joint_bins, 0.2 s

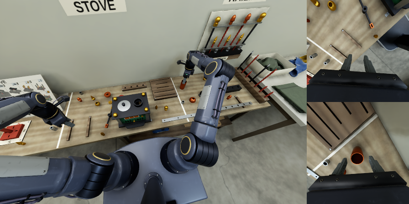R joints 22 57 7 50 -27 69 -65, 612 -408 110, 0 1 -100, 83 -56 0, 68. L joints 55 9 29 112 -28 54 -63, 341 411 201, 1 0 -100, -78 -63 -1, 36. Torso joints 479. Base. Camera 41 -14 758, 52 -11 -85, -20 -98 0

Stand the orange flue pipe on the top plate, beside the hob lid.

128 129 128 128 128 127 128 158 128 128 128 128 128 128 128 84 128 128 128 128
